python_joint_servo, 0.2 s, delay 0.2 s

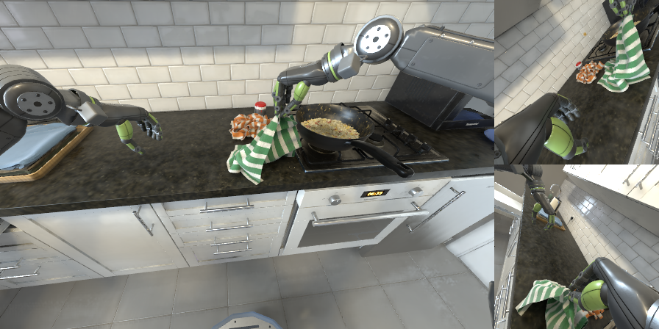R joints 124 50 -106 93 124 -47 -16, 533 -134 1153, 17 22 -96, 56 78 28, 0, tips 15 38 125, 21 51 126, 4 51 127, -12 47 122, -28 49 110. L joints 85 61 -60 108 82 -69 17, 517 222 1085, 15 -9 -98, -85 49 -18, 42, tips 15 -18 124, 21 -75 126, 4 -75 126, -13 -76 122, -28 -78 110. Torso joints 382. Base. Head -5 42. Camera 106 -7 1358, 74 -7 -67, -9 -100 0
right.servo_j([2.168, 0.864, -1.855, 1.631, 2.167, -0.816, -0.271])
right.gripper.move(0.000)
right.move_thumb(0.015, 0.038, 0.125)
right.move_index(0.021, 0.051, 0.126)
right.move_middle(0.004, 0.051, 0.127)
right.move_ring(-0.012, 0.047, 0.122)
right.move_little(-0.028, 0.049, 0.110)
left.servo_j([1.484, 1.058, -1.055, 1.883, 1.430, -1.213, 0.300])
left.gripper.move(0.042)
left.move_thumb(0.015, -0.018, 0.124)
left.move_index(0.021, -0.075, 0.126)
left.move_middle(0.004, -0.075, 0.126)
left.move_ring(-0.013, -0.076, 0.122)
left.move_little(-0.028, -0.078, 0.110)
torso.move(0.382)
base.move(0.000, 0.000, 0.000)
head.move(-0.088, 0.734)

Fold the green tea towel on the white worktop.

right.servo_j([2.246, 0.793, -1.821, 1.584, 2.177, -0.815, -0.172])
right.move_thumb(0.019, 0.077, 0.106)
right.move_index(0.018, 0.028, 0.115)
right.move_middle(0.005, 0.040, 0.120)
right.move_ring(-0.012, 0.048, 0.122)
left.move_middle(0.004, -0.076, 0.126)
head.move(-0.091, 0.735)
